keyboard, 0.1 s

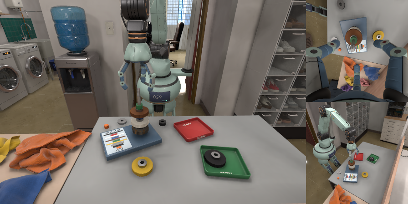R -51 216 554, 0 100 -1, -21 -1 -98, 90, tips 0 -54 146, 46 26 147, -46 26 146. Base. Camera 480, 0 46 89, 100 0 0

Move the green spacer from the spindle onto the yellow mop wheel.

> a1 f10 w3
